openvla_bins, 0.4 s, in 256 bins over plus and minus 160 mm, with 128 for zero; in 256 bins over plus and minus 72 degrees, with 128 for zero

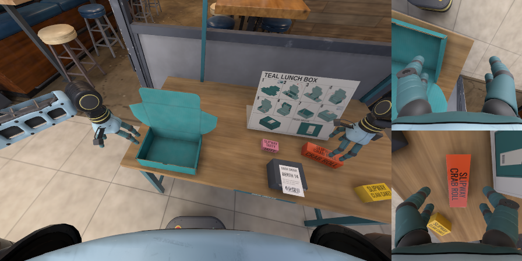R 605 67 606, 1 59 81, 49 -71 51, 93, tips 19 -55 131, 19 54 131, -19 54 131, -19 -55 131. L -301 36 563, 0 58 81, -100 8 -6, 112, tips 19 66 131, 19 -66 131, -19 -66 131, -19 66 131. Base. Head 0 54. Camera 1431, 0 -58 -81

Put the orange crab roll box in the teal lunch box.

127 147 159 128 128 129 189 128 133 128 128 125 128 128 123 128 128 131 128 128 128 128 128 128 128 254 128 128 128 128 128 128 128 128 128 128 128 128 128 128 128 128 128
